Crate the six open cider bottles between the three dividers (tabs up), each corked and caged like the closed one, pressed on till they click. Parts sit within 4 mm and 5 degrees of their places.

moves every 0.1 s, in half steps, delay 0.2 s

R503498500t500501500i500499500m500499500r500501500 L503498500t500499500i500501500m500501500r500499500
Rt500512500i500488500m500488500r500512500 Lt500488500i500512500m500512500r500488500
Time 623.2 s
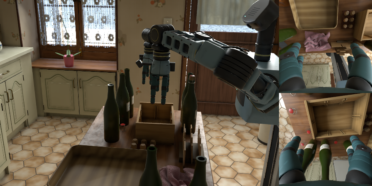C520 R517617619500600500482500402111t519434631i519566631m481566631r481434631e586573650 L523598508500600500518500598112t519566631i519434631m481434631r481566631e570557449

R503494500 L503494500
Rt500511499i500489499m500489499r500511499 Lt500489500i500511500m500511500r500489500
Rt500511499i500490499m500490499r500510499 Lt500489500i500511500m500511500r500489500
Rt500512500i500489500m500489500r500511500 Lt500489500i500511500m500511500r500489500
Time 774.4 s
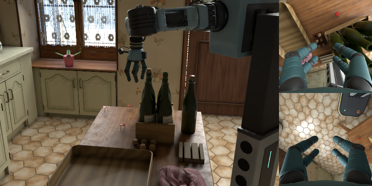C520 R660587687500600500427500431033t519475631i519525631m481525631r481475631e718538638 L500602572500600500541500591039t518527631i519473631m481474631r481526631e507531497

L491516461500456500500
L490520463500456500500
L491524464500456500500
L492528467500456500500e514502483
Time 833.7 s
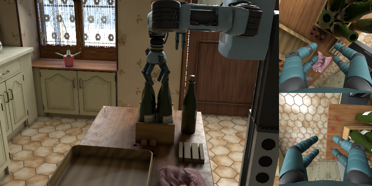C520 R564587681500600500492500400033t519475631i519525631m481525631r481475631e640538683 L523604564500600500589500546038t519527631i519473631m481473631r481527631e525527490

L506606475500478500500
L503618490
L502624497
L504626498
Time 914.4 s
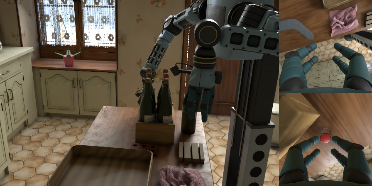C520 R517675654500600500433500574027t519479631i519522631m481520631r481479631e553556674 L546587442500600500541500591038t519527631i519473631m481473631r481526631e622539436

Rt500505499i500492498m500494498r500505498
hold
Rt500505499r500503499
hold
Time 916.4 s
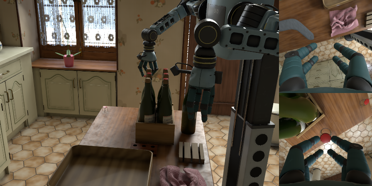C520 R517618652499600500424499565025t519480631i519521631m481512629r481487629e577529686 L546587442500600500541500591038t519527631i519473631m481473631r481526631e622539436

R509402443500492497500
R508416430501492498500
R510432424501492498500
R508458430
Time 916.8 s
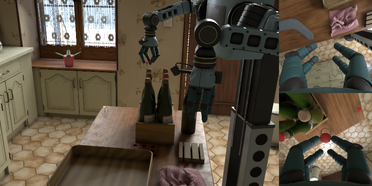C520 R518598645499600500421499562025t519480631i519521631m481512629r481487629e581527686 L546587442500600500541500591038t519527631i519473631m481473631r481526631e622539436

R509484443498496499500
R506510460498496499500
R506526477
R504526491
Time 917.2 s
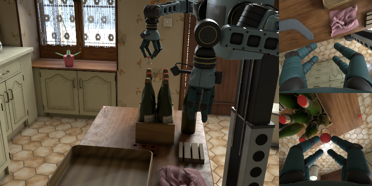C520 R520590632500600501419499558025t519480631i519521631m481512629r481487629e573529685 L546587442500600500541500591038t519527631i519473631m481473631r481526631e622539436

hold
hold
hold
R503514500
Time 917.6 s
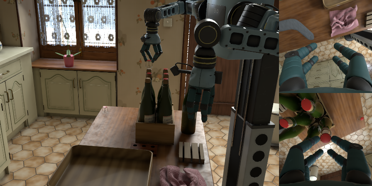C520 R520593630500600500418500557025t519480631i519521631m481512629r481487629e572530685 L546587442500600500541500591038t519527631i519473631m481473631r481526631e622539436

R503528500
R503538500
R502538501499498502500
R502532501
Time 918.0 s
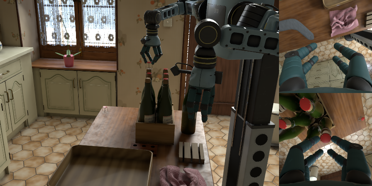C520 R520597629500600500418500558025t519480631i519521631m481512629r481487629e571530685 L546587442500600500541500591038t519527631i519473631m481473631r481526631e622539436

R503524500
R503518500500500500500
R503514500t500504499i500495499
Rt500501500i500498500
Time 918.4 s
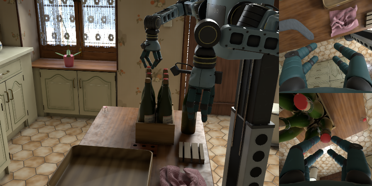C520 R520602629500600500418500557025t519480631i519521631m481512629r481487629e570531685 L546587442500600500541500591038t519527631i519473631m481473631r481526631e622539436

Rt500499500i500501500m500501500r500499500
Rt500496500i500503500m500504500r500496500
Rt500496500i500504499m500505500r500495500
hold
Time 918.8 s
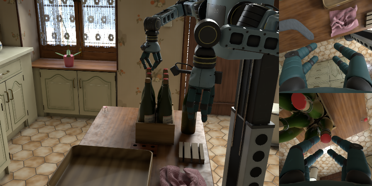C520 R520604629500600500418500557027t519479631i519523632m481513629r481487629e570531685 L546587442500600500541500591038t519527631i519473631m481473631r481526631e622539436

Rt500499500i500500499m500506501r500495501
Ri500499500m500506501r500495501
Rm500506501r500495501
Rm500504501r500496501
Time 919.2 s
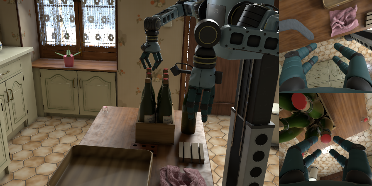C520 R520604629500600500418500557033t519475631i519525631m481518630r481481630e570531685 L546587442500600500541500591038t519527631i519473631m481473631r481526631e622539436

hold
hold
R500486503m500501500
R500474503t500506499i500495500m500495500r500504500
R500474503t500506499m500495500
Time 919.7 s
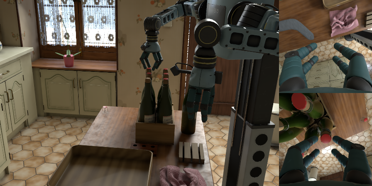C520 R520604629500600500418500557032t519475631i519524631m481523631r481477631e570531685 L546587442500600500541500591038t519527631i519473631m481473631r481526631e622539436

Rt500505500
Rt500504500i500496500m500495500r500504500
Rt500504500i500496500m500495500
Rt500504500i500496500r500504500
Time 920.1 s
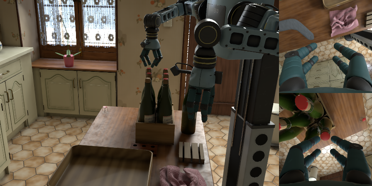C520 R520600630500600500418500557023t519481631i519520631m481519631r481480631e571530685 L546587442500600500541500591038t519527631i519473631m481473631r481526631e622539436

Rt500504500i500496500m500495500r500504500
Rt500504500i500496500m500495500
Rt500504500i500496500r500504500
Rt500503500i500496500m500497500r500504500
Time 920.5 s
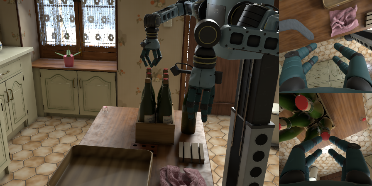C520 R520600630500600500418500557013t519486631i519516631m481514631r481484631e570530685 L546587442500600500541500591038t519527631i519473631m481473631r481526631e622539436

Ri500496500
Rt500502499i500497499m500497499r500502499
Rt500508496i500488494m500487494r500512495
Rt500502499i500496498m500496498r500503499
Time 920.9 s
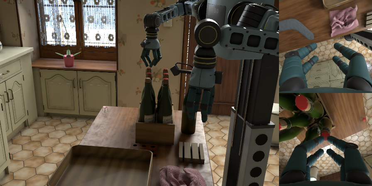C520 R520600630500600500418500557005t519490631i519511631m481510631r481488631e570530685 L546587442500600500541500591038t519527631i519473631m481473631r481526631e622539436

Rt500506498i500490496m500490496r500510496
R502508501t500500501i500499500m500499500r500501500
R502516501t500499500m500500501
R503520500t500497502i500504502m500504502r500496502
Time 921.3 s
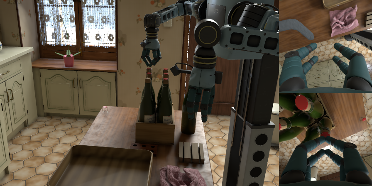C520 R520600630500600500418500557000t519493629i519506629m481505629r481492629e570530685 L546587442500600500541500591038t519527631i519473631m481473631r481526631e622539436

R503520500i500503502r500499501
R503522502t500497501i500502501m500501500
R500528503t500501500i500495499m500494497r500507498
R500530503t500504498i500489496m500488494r500512495
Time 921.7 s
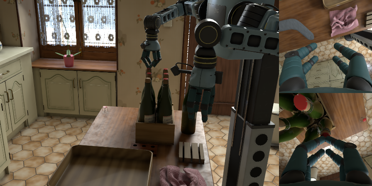C520 R520602629499600500418500557000t519493629i519507629m481508631r481490630e570531685 L546587442500600500541500591038t519527631i519473631m481473631r481526631e622539436

R500532503t500507497i500485494m500485492r500515492
Rt500509497i500483493m500484492r500516492
R500528503t500510496i500482492m500482490r500517490
R499518504t500512495i500479489m500479487r500521487
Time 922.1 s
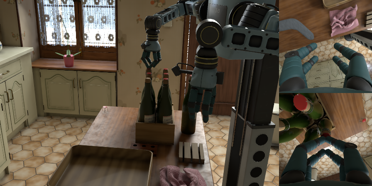C520 R520602629498600499418499557000t518494628i519507628m481505629r481494630e570531685 L547587442500600500541500591038t519527631i519473631m481473631r481526631e622539436

R499506504r500520488
R499494504t500510495i500480490m500480488
R499482504t500510496i500481491m500481489r500519489
R500482503t500504498i500490495m500489494r500511494
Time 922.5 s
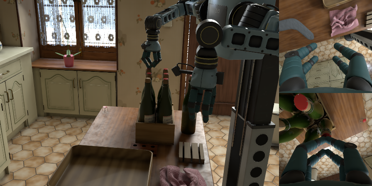C520 R520602629498600499418499557000t518495628i519505628m481505629r481494629e571531685 L546587442500600500541500591038t519527631i519473631m481473631r481526631e622539436

Rt500492502i500506501m500506500r500495500
Rt500483503i500518503m500518502r500483502
Rt500484502i500519502m500518502r500483502
hold
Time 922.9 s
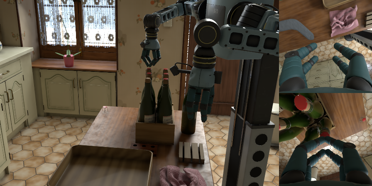C520 R520600630500600500418500557000t518492629i519505629m481506629r481493629e571530685 L546587442500600500541500591038t519527631i519473631m481473631r481526631e622539436

Ri500507500
Rm500503500
hold
R503508500
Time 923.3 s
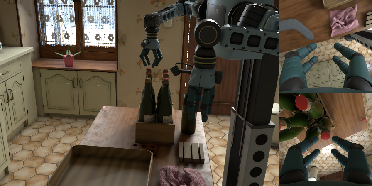C520 R520600630500600500418500557031t518476631i519524631m481523631r481477631e570530685 L546587442500600500541500591038t519527631i519473631m481473631r481526631e622539436

R503518500
R502522501
R502520501
hold
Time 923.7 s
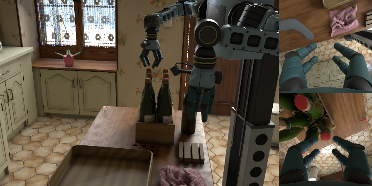C520 R520601629500600500418500557032t518476631i519524631m481524631r481476631e570531685 L546587442500600500541500591038t519527631i519473631m481473631r481526631e622539436

hold
hold
hold
R502500501t500505500i500496500m500495500r500505500
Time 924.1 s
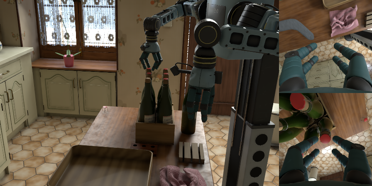C520 R520604629500600500418500557032t518476631i519524631m481524631r481476631e569531685 L546587442500600500541500591038t519527631i519473631m481473631r481526631e622539436

hold
Rt500505500i500496500m500495500r500505500
Rt501500500i500501500m500495500r500505500
Rt500503499i500497499m500497499r500503499
Rt500505498i500493498m500495498r500505498
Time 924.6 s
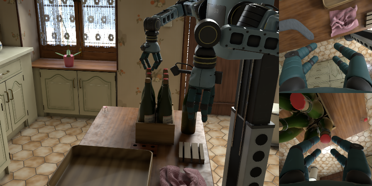C520 R520604629500600500418500557026t518479631i519522631m481520631r481481631e569531685 L546587442500600500541500591038t519527631i519473631m481473631r481526631e622539436

R502498501
R502494501t500506499i500493499m500496499r500504499
R502490501t500505499
R502486501
R502488501i500493498
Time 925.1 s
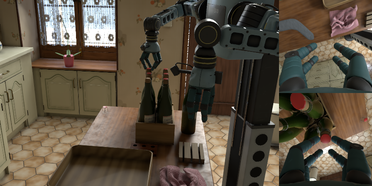C520 R520604629500600500418500557025t518480631i519521631m481513629r481487629e570531685 L546587442500600500541500591038t519527631i519473631m481473631r481526631e622539436

Rt500506499i500494498m500499500r500501500
Ri500496499m500498500r500502500
Rt500503500i500497500
Ri500497500m500498500r500502500
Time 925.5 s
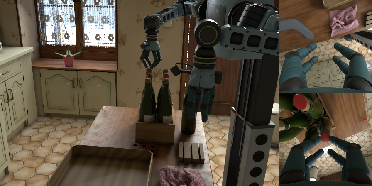C520 R520602629500600500418500557014t518485630i519515630m481512629r481488629e570531685 L546587442500600500541500591038t519527631i519473631m481473631r481526631e622539436

Rt500498501i500502502m500504502r500495502
R504490505t500488501i500513502m500514502r500486502
R502476511i500514501
R500468532t500492500i500509500
R498472558t500498500i500502500
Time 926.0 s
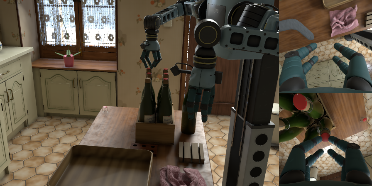C520 R520602630500600500418500557018t518482631i519517631m481515631r481485631e570531685 L546587442500600500541500591038t519527631i519473631m481473631r481526631e622539436

R497480574e551484504
R498490572t500501500i500499500e549488503
R499496553e533494502
R499498529
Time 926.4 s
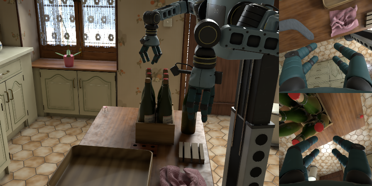C520 R519596640500600500418500557033t518475631i519525631m481524631r481476631e579527686 L546587442500600500541500591038t519527631i519473631m481473631r481526631e622539436

hold
hold
R503500500
hold
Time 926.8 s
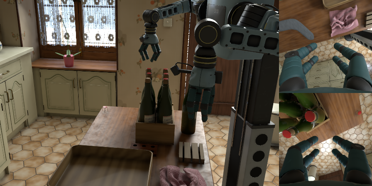C520 R518596645500600500418500557033t518475631i519525631m481525631r481476631e581527686 L546587442500600500541500591038t519527631i519473631m481473631r481526631e622539436

hold
hold
R503500502
hold
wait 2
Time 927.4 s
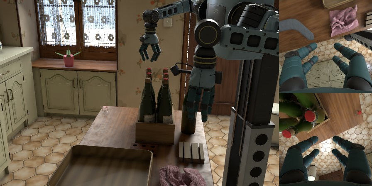C520 R519596645500600500418500557033t518475631i519525631m481525631r481476631e582527686 L546587442500600500541500591038t519527631i519473631m481473631r481526631e622539436

B502496504
B508486516
B516474530
B519468536
B517472531
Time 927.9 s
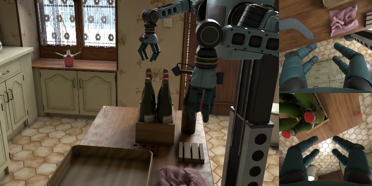C520 R515595644499600500416499554033t518475631i519525631m481525631r481476631e572526690 L548587443500600501538500593038t519527631i519473631m481473631r481526631e623539442

B509484517
hold
hold
R516490484
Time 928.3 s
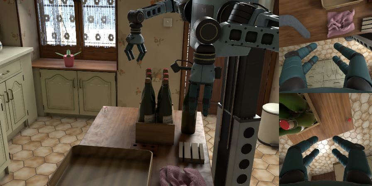C520 R498598649501600499412501548033t518475631i519525631m481525631r481476631e558527695 L547586451501600499531500595038t519527631i519473631m481473631r481526631e625539451

hold
hold
hold
hold
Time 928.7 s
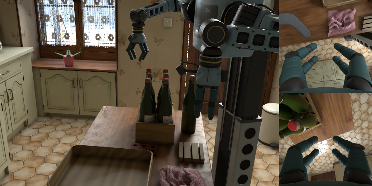C520 R502595646499600500412499548033t518475631i519525631m481525631r481476631e559527694 L550587447499600501531500595038t519527631i519473631m481473631r481526631e625539451

hold
hold
hold
hold
